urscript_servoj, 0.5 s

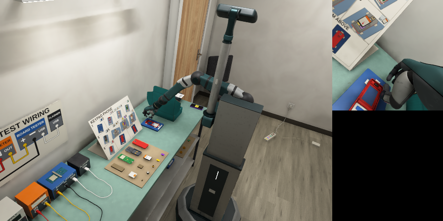R joints -92 73 70 -1 2, 20 692 50, -2 1 -100, -1 100 1, 3, tips 17 34 106, 18 61 108, 7 43 74. Torso joints 790. Base. Camera -1309 -107 1150, 75 36 -55, 48 -87 9
servoj([-1.6047, 1.2712, 1.2276, -0.0091, 0.0341])
rq_move(246)
set_thumb([0.017, 0.034, 0.106])
set_index([0.018, 0.061, 0.108])
set_middle([0.007, 0.043, 0.074])
set_torso([0.790])
set_base([0.000, 0.000, 0.0000])

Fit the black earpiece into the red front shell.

rq_move(166)
set_thumb([0.063, 0.096, 0.079])
set_index([0.023, 0.142, 0.099])
set_middle([0.004, 0.147, 0.109])
set_base([0.000, 0.000, 0.0001])
